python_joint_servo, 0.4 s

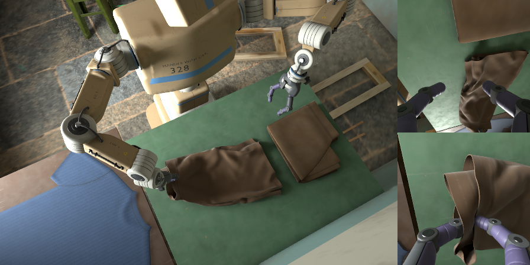R joints 111 39 -113 89 -72 21 56, 440 -285 98, -1 17 -99, 9 98 17, 1, tips 0 4 143, 0 22 145. L joints 122 53 -98 124 -70 19 -17, 373 221 199, 17 -34 -92, 98 -5 20, 53, tips 0 35 146, 0 -34 147. Torso joints 448. Base. Camera 635 -255 1159, -29 15 -94, 44 90 1
right.servo_j([1.932, 0.675, -1.970, 1.552, -1.250, 0.367, 0.981])
right.gripper.move(0.001)
right.move_thumb(0.000, 0.004, 0.143)
right.move_index(0.000, 0.022, 0.145)
left.servo_j([2.123, 0.921, -1.714, 2.162, -1.215, 0.330, -0.296])
left.gripper.move(0.053)
left.move_thumb(0.000, 0.035, 0.146)
left.move_index(0.000, -0.034, 0.147)
torso.move(0.448)
base.move(0.000, 0.000, 0.000)

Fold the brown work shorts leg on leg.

right.servo_j([1.934, 0.668, -1.984, 1.558, -1.239, 0.364, 0.991])
right.gripper.move(0.000)
right.move_thumb(0.000, 0.021, 0.131)
right.move_index(0.000, -0.010, 0.130)
left.move_index(0.000, -0.035, 0.147)
